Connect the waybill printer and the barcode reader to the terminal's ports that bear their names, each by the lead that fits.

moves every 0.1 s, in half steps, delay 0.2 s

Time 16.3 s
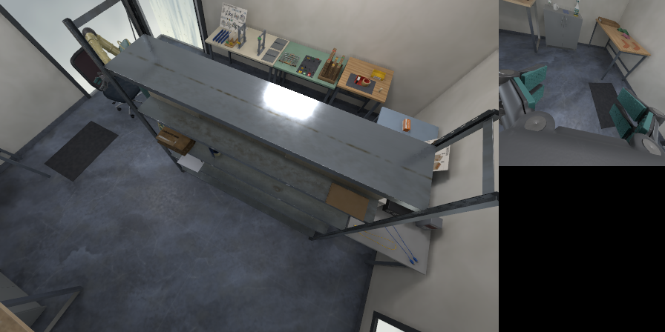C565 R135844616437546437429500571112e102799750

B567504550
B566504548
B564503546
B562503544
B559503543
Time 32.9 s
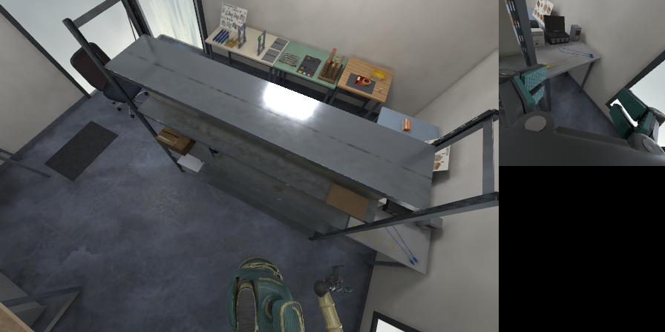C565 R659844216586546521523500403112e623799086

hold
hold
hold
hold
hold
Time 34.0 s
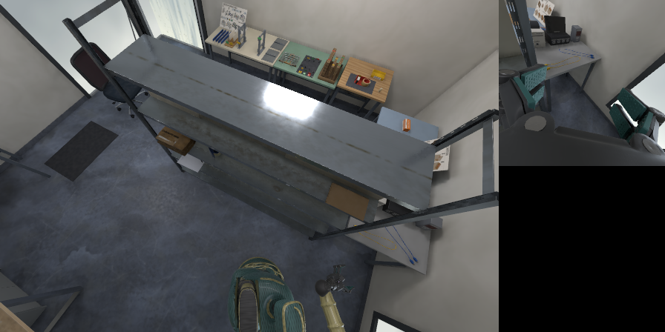C565 R661844217586546522524500403112e625799087

R525502512503492500500e502504493
R532504517503490500500e503504492
R537504517506488500500e505506490
R542504519506486500500e506506486
R546506518506484500500e506508486
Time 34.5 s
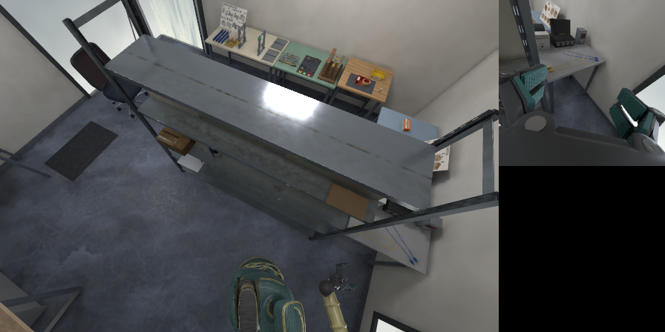C565 R667845220585545528530502405112e626800086

R550506519506482497500e508510485
R554506518506480497500e506510483
R557508515506480497500e508510482
R559508514507478496500e508512482
R562510511506476495500e508514479
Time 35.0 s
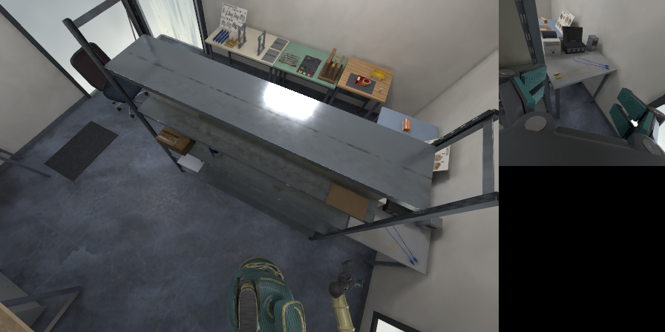C565 R680846226580543542544507410112e627802083

R563512507504474496500e508514479
R564512501503474494500e509514478
R561514496505474493500e508514476
R558520490503472492500e508516476
R556522484502472493500e508516476
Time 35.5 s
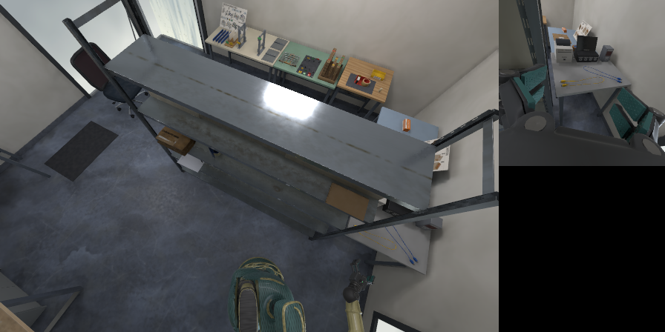C565 R697849228570537561563508423112e630805078

R552526477502472493500e508516476
R549530471500470492500e508518476
R544536465499470493500e508518476
R540540458497470494500
R535540452497470494500
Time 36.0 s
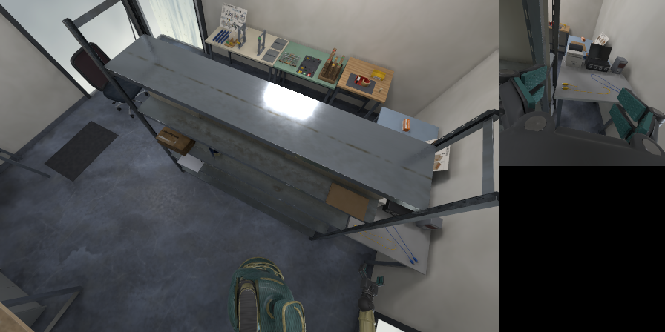C565 R711855223554532578581504442112e632809072

R528544447497470494500
R521548443496472496500
R515550437496472496500
R510550434494472497500
R507552431493472498500
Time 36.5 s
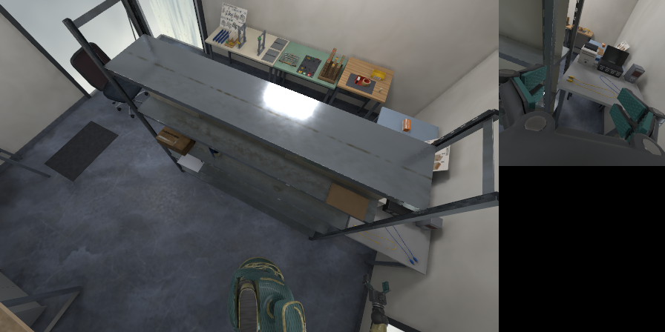C565 R721869208530532590595497469112e634815064

R502552431494474500500e502510485
R497550429496474501500e502510485
R495548429496476501500e502510487
R493546430494478503500e500510489
R490542433494478503500e500510489
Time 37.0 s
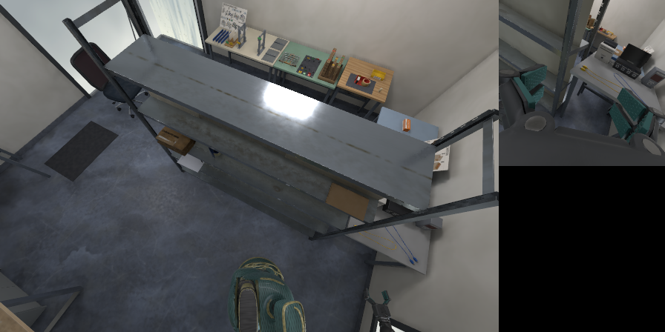C565 R721881191509535593600495492112e634818060

R489538437496480504500e502508490
R487534441496482504500e502506490
R487528447497484503500e500506492
R488524454497486503500e500504494
R489520461497488503500e502504496
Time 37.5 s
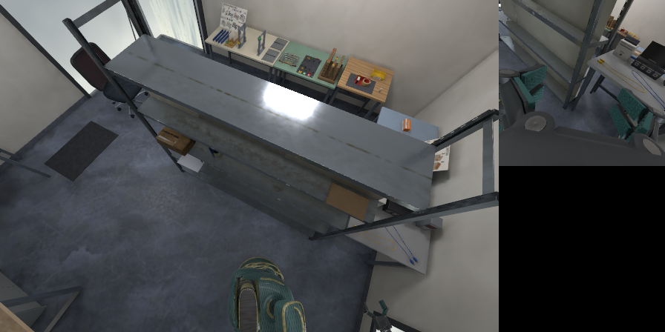C565 R718893171489538592599498513112e635822055

R491516470497492503500e500502497
R494514476497494503500e501502499
R496508484499494501500e501502499
R499502493e501502501
R499500499
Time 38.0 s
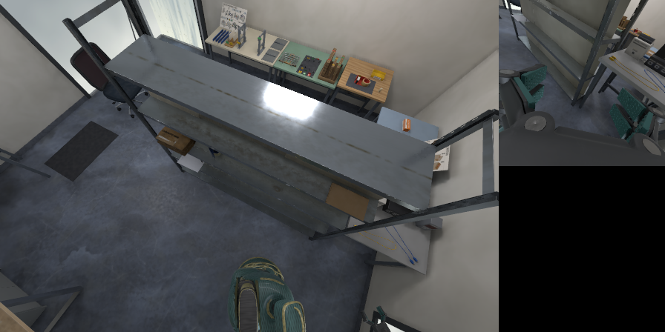C565 R716898162481540590598500521112e635822054

hold
R499500501
hold
B501500501
B508500508
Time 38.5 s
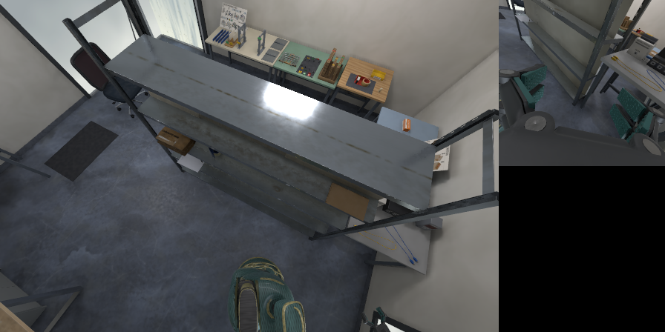C565 R716899161480540589597500522112e635823054

B518500519
B529501532
R504504504 B540502543
B549502551
R503502506 B556503558
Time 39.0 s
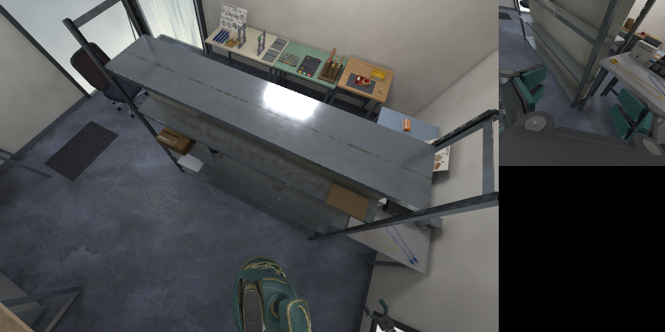C565 R725898175473540588596500529112e648823060

B561504566
R500500506 B565504570
B566504570
B565504570
B563504567
